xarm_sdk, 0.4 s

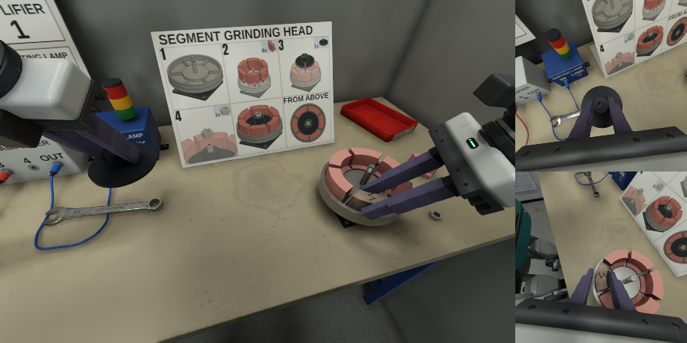R 357 -214 930, 18 53 -83, 95 -32 0, 38. L 416 200 1010, 45 -5 -89, -11 -99 0, 34. Base. Head -3 46. Camera 151 -5 1227, 70 -4 -72, -6 -100 0
right.set_servo_cartesian([357.0, -214.1, 930.4, 180.0, -33.9, 71.1])
right.set_gripper_position(250)
left.set_servo_cartesian([415.5, 200.5, 1009.8, 179.8, -27.1, -6.0])
left.set_gripper_position(224)
base.move(0.0, 0.0, 0.0)
head.move(-3.4, 45.7)

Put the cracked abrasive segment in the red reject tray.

right.set_servo_cartesian([357.4, -214.1, 935.6, 179.9, -33.9, 71.1])
right.set_gripper_position(1)
left.set_servo_cartesian([414.9, 200.3, 1011.9, 179.8, -27.3, -6.0])
left.set_gripper_position(0)
base.move(0.1, -0.1, 0.0)
head.move(-3.5, 45.7)
